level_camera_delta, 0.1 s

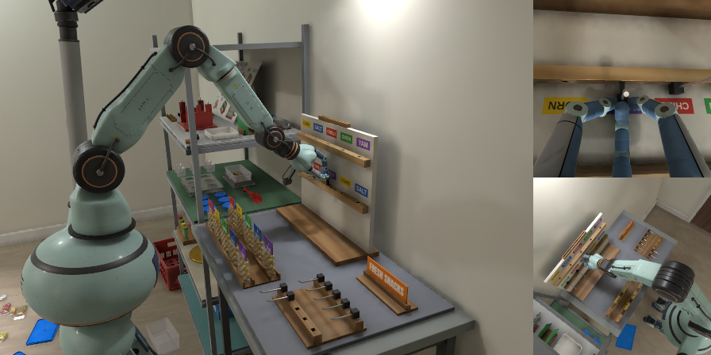R 182 413 1270, 73 60 34, -9 -40 91, 10, tips 0 -15 146, 12 9 146, 8 -5 130. Base. Camera 636, -1 31 95, 100 4 0

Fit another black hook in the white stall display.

R501505500499500502490t500506497i494493496m500500500 B500500500
